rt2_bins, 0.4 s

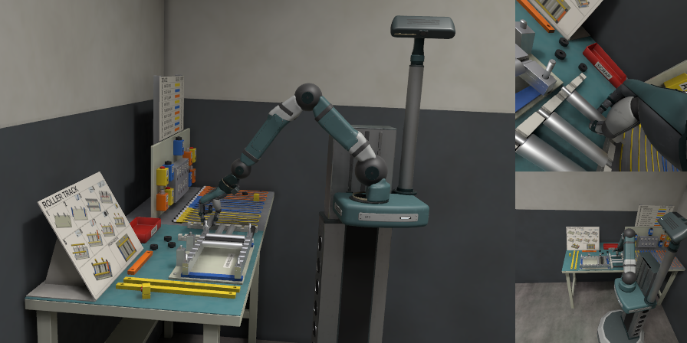R -53 -569 54, -4 1 -100, -16 -99 0, 8, tips 15 31 124, 15 63 126, 6 45 63. Base. Camera 1882 -541 628, -98 7 -19, 7 100 4

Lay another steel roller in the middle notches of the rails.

0 139 129 180 134 133 142 255 128 128 128 128 128 128 128 128 128 128 128 128
